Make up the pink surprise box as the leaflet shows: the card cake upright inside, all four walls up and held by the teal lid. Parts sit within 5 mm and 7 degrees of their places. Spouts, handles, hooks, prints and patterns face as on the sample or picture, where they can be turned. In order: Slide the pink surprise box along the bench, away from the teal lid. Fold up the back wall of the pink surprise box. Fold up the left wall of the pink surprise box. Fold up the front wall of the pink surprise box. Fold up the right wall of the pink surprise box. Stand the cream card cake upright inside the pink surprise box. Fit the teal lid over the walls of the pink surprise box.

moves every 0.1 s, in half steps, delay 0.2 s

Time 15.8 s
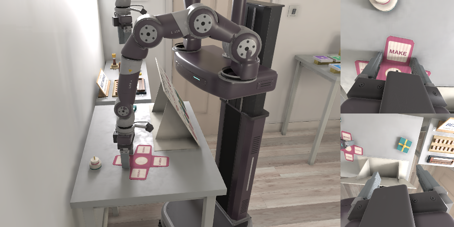C528 R451577551500600500458500591094e505477555 L461665461500600500504500600076e484542464

L503502499500500500497
hold
hold
hold
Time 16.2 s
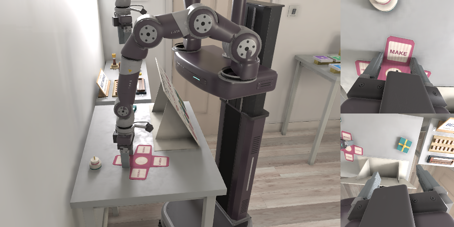C528 R451577551500600500458500591094e505477555 L461665461500600500504500600072e484542464

R503512480497492501460 L500494489499496502500
R506528457494482504460 L498488476499492502500
R508540439490474505461 L495490456500486500500
R509546426488468504500 L493494435500480500500
R508550422487466506500 L490498424500474500500
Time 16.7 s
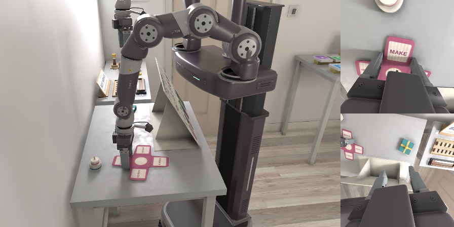C528 R451581545499600497451502587051e502478554 L460664458500600500500500600072e484541460

R509552420487466506500 L489498417500472500500
R509554420485464505500 L488498418499472502500
R509554420485464507500 L490498424499474502500
R511552421485464507500 L492498437500480500500
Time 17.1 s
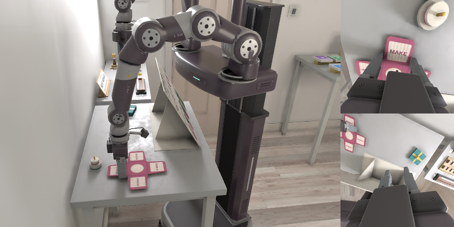C528 R452592528498599488431507572034e494482548 L457664441500600500481500598072e486544448

R511552421485464507500 L493498450498484499500
R510552423485466505500 L497504469498490499500
R510552423485466505500 L499508485500494500500
R509550420485464507500 L500506494
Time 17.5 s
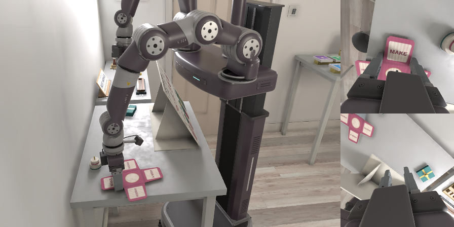C528 R454604511498598478414510550034e486490539 L455664428500600500467500594072e487546441

R511550421485464507500 L501500498499500502510
R511550421485464505500
R511550421485466505500 L502496501
R510552423485466507500 L502484501
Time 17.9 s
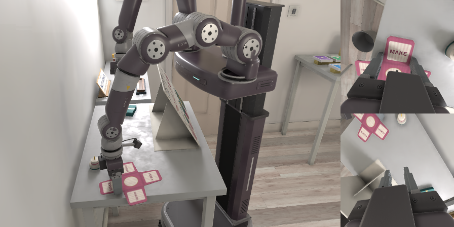C528 R456616494502595469404510525034e482502531 L455665427500600500465500594082e487547441

R510552423485464507500 L501468503
R510550423485464507500 L505454504
R510550423485466505500 L507446503500500500497
R513550421485466505500 L511450504499500502496
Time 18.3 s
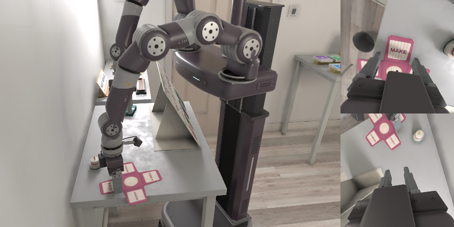C528 R457628477508592461400508498034e480517522 L455661427499600500465500594082e488542441

R513552421485466507500 L511458504
R513556426487470506500 L509468504500500500497
R513560432488476504500 L507476503
R514558446492486503500 L505488504500500500497
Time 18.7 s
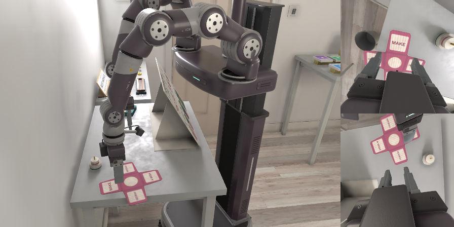C528 R460641459516588455404502471034e477533513 L457651428498600500465500594075e490533442

R513550460495494502500
R510538474 L503498503500500500497
R508524484
R505512493 L501498503500500500497
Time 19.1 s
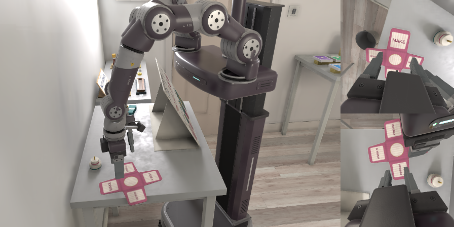C528 R462652449518587454407500464034e477545507 L458649428498600500465500594069e491531442

hold
L502498501500500500497
hold
L502498501498500499497
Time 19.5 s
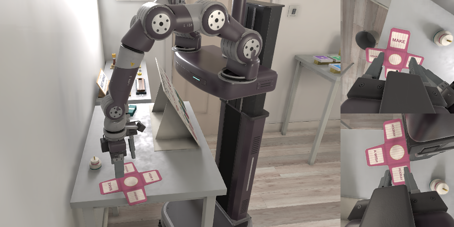C528 R463654448518586453407500464034e478547507 L458649428498600500465500594063e491531442

L501498503
L501498503500500500497
hold
L502498501500500500497
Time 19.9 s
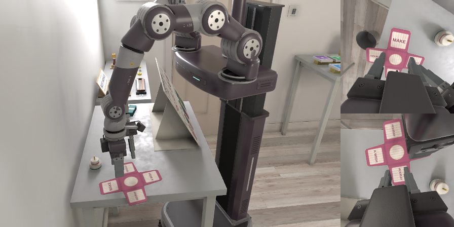C528 R463654448518586453407500464034e478547507 L458649428498600499465500594057e491531442

hold
L501498503500500500497
hold
L501498503500500500497
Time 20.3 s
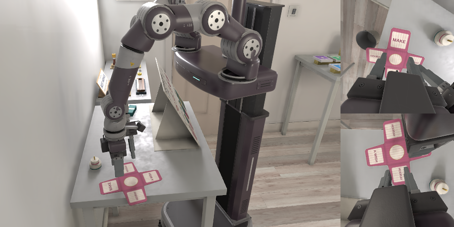C528 R463654448518586453407500464034e478547507 L458649428498600499465500594051e491531442

hold
L501498503500500500497
hold
L502498501500500500497
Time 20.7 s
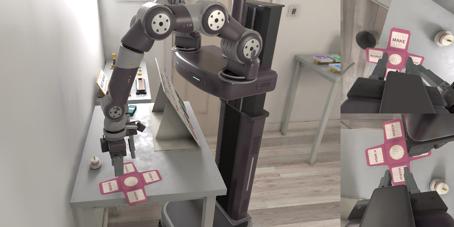C528 R463654448518586453407500464034e478547507 L458649428498600499465500594045e491531442

hold
L502498501500500500497
hold
L501498503499500502497
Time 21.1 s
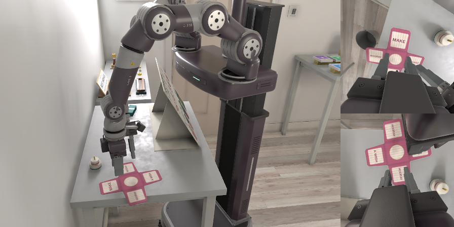C528 R463654448518586453407500464034e478547507 L458649428498600500465500594039e491531442

hold
L501498503500500500497
hold
L500498500500500500497
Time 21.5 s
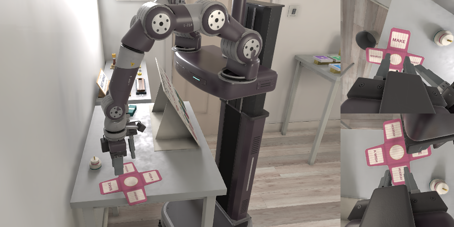C528 R463654448518586453407500464034e478547507 L458649428498600499465500594033e491531442

hold
L501498503500500500497
hold
L501498503500500500497
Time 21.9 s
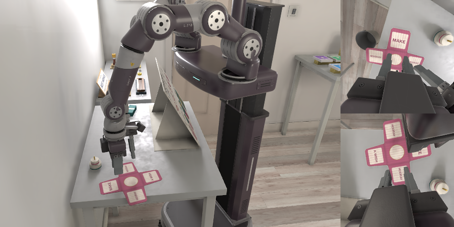C528 R463654448518586453407500464034e478547507 L458649428498600500465500594027e491531442

hold
L502498501500500500497
hold
R502500501 L499498502498500499495
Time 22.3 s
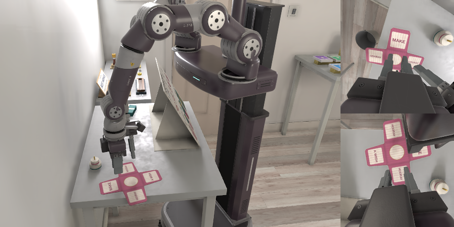C528 R463654448518586453407500464034e478547507 L458649428498600500465500594021e491531442

R498510499 L488504498
R496522499 L471512491
R496528499 L453522484
R496530499 L439530479
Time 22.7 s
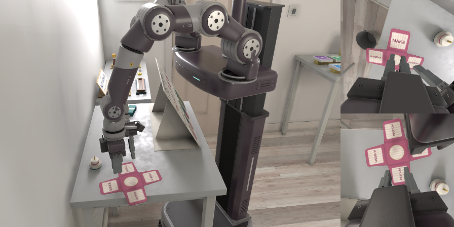C528 R463656448518586453407500464034e477550506 L456650427499600499465500594016e490534442

R499526502 L436534478
R501520503 L441534480
R501514503 L458536486
R501512503 L477538493
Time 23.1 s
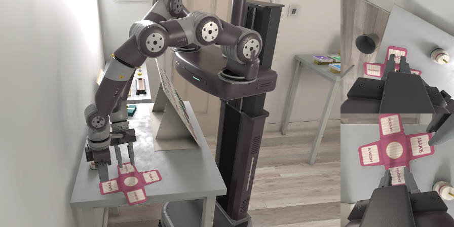C528 R462662447518586453407500464034e477556506 L443657423499600499465500594016e486549441

R501512503 L490532498
R502516501 L496522500
L498512499
hold
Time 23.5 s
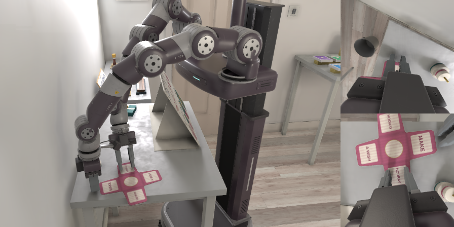C528 R462664447518586452407500464034e476557506 L439665421499600499465500594016e485560441

hold
L500500500
hold
L500502500
L500504500
hold
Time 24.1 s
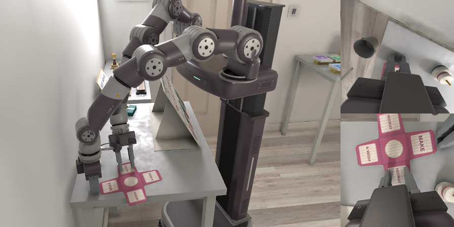C528 R462664447518586452407500464034e476557506 L439666421499600499465500594016e485560441

hold
L507502503
L513500505
L511494504
L509492504
L504498501
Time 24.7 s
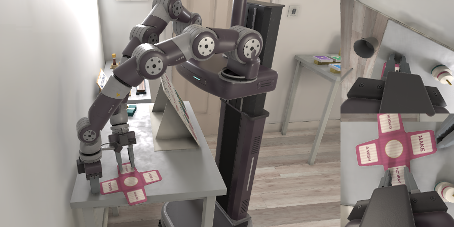C528 R462664447519586453407500464034e476557506 L439665421498600499465500594016e485558441

L500506500
L504506501
L509502504
L509496504
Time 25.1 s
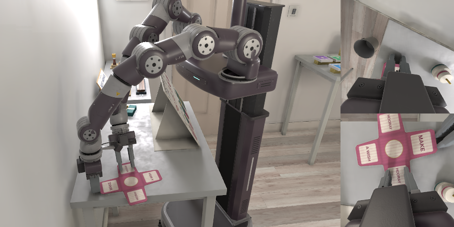C528 R462664447519586453407500464034e476557506 L439665421498600499465500594016e485559441

L509492504
L511488504
L511484504
L513482505
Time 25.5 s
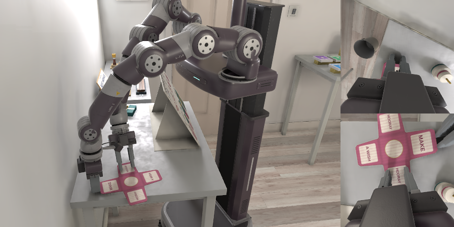C528 R462664447519586453407500463034e476557506 L439663421497600498465501594016e485556441

L514480508504500495500
L517478506
L519478507
L522478509501500496500
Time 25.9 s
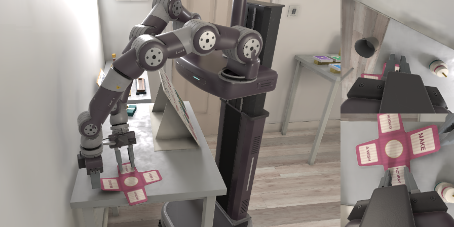C528 R462664447519586453407500463034e476557506 L440659422498600499465500594016e486551441

L526480510
L530484511
L532486512
L536490512
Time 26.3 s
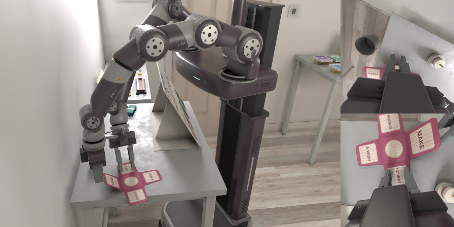C528 R462664447519586453407500463034e476557506 L444654423499600500465500594016e487543441

L538492512
L537498514
L537504514
L534510513
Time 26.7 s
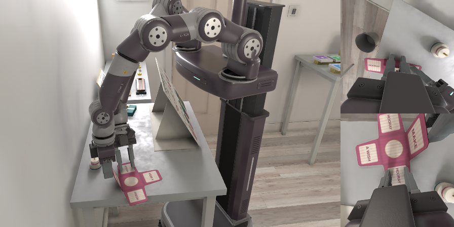C528 R462664447519586453407500463034e476558506 L452652426499600500465500594016e489537442

L532516510
L529522509
L526526510
L522530509
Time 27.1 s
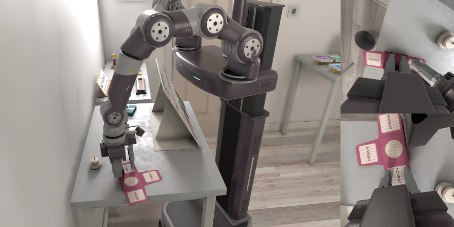C528 R462664447519586453407500463034e476557506 L459655429499600500465500594016e490537442

L517530506
L509522504
L506516502
L502510501
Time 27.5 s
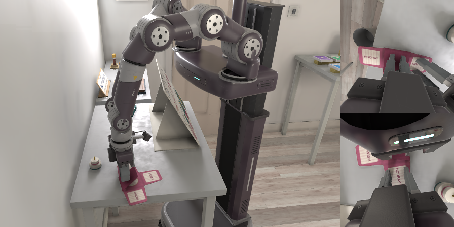C528 R462664447519586453407500464034e476557506 L463661430500600500465500594016e489541441

L500506500
hold
R501516503502502501500
hold
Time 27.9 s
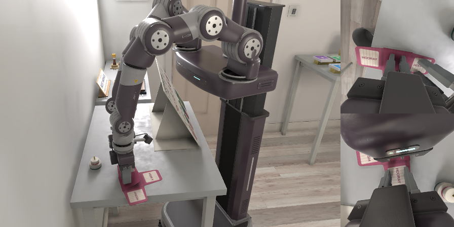C528 R462664447519586453407500464034e476558506 L464663430500600500465500594016e489542441

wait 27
L500494500
L498482499
L493470497
L487464495
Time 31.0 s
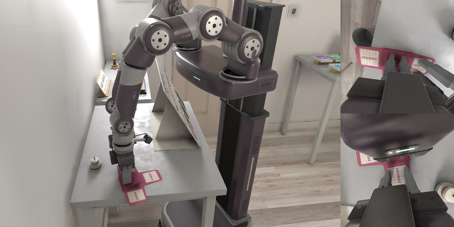C528 R462664447519586453407500464034e476557506 L464662430500600500465500594016e490540441

L479462492
L478464491
L472468489
L470476484
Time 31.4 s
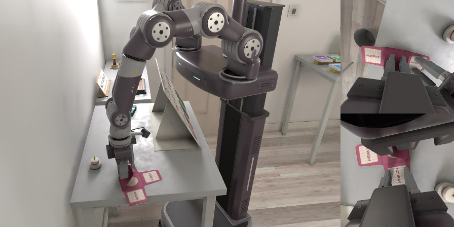C528 R462664447519586453407500464034e476557506 L461654429499600500465500594016e490535442

L480490467
L499502446
L521512429500498500500
L541518421498498499491
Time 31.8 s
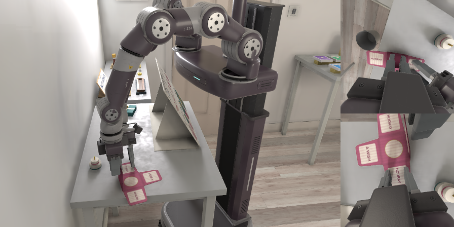C528 R462664447519586453407500464034e476557506 L456651424500600500465500594016e491535438

L558524432
L571530448
L574532462496500499500
L568534472
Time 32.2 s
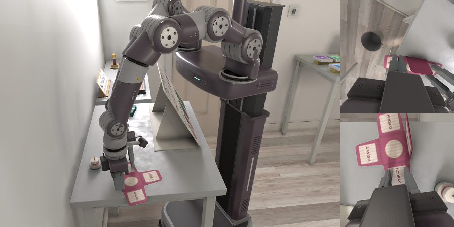C528 R462664447518586453407500464034e476557506 L466655408500600500465500594003e497539428

L549538484
L529540492498500499500
L512534496
L504524501
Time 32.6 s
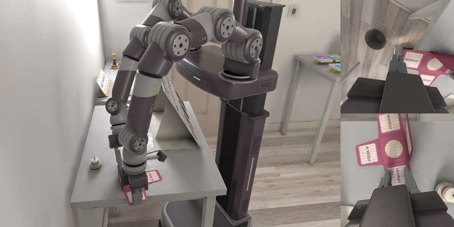C528 R462664447518586453407500464034e476557506 L478663403500600499465501594003e500543422

L499512502
hold
hold
hold
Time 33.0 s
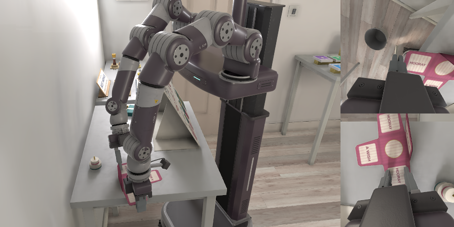C528 R462664447518586453407500464034e476557506 L479667403500600499465502594003e500547422

hold
hold
L497500501
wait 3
L498500506
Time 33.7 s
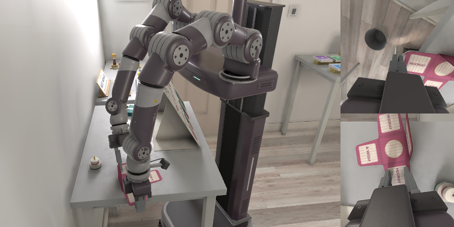C528 R462664447518586453407500464034e476557506 L479667403500600498465502593003e500547422

L496498509
L496498511
L496496511
L496488509
L496478509
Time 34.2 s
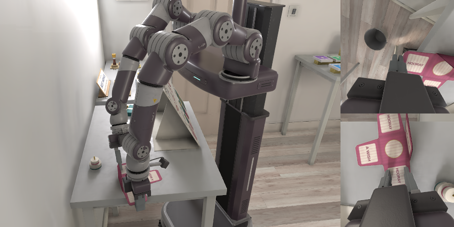C528 R462664447518586453407500464034e476557506 L478667404500600498465502594002e500546423

L498478510
L499480508
L498480510504500501500
L498478512
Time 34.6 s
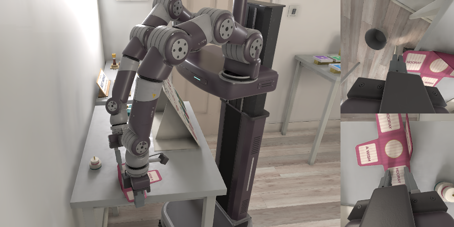C528 R462664447518586453407500464034e476557506 L478663405500600498465502594003e500542424

L497478514
L496476516
L495476519
L493476523
